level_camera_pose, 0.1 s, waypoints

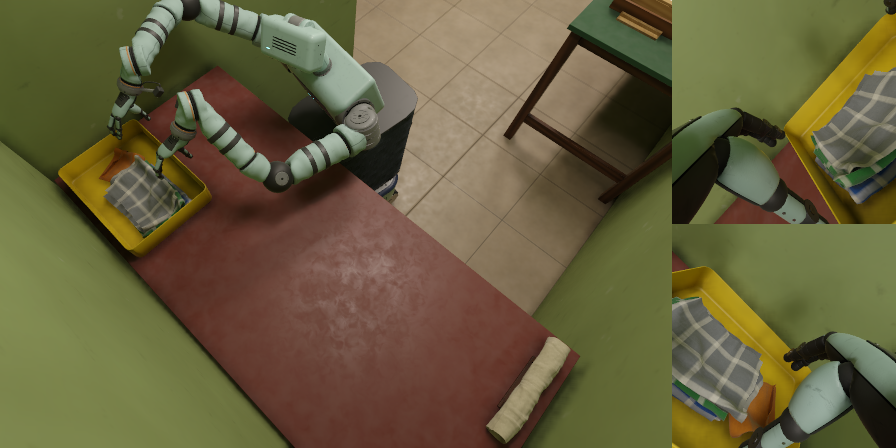R -592 966 739, -4 100 -4, -71 -6 -70, 81, tips 12 -10 103, 18 89 104, 3 90 106. L -447 965 608, -8 99 -7, 72 11 69, 81, tips 12 11 103, 18 -87 105, 3 -89 105. Base. Camera 1178, 1 91 40, 100 -1 0
R352741435496600496429494430081t500500500i500500500m500500500 L388741402492599493572511569081t500500500i500500500m500500500 B500500500

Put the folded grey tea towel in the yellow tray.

R354739434494600494429491430081i500499500 L393739401489599489572515568080i500498499
